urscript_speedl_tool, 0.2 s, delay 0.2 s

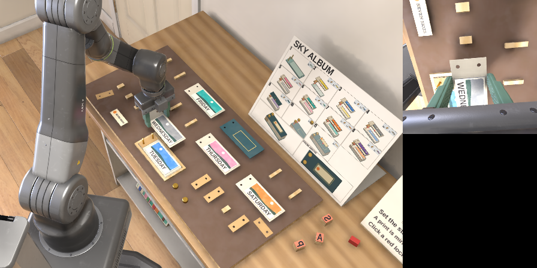R -136 1127 910, 0 100 1, 81 0 59, 57. Base. Camera 1208, 0 80 60, 100 0 0

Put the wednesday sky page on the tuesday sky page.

speedl(in_tool([-0.108, -0.088, 0.006, 0.00, 0.00, 0.00]), a=5)
rq_move(136)
set_base([0.000, 0.000, 0.00])
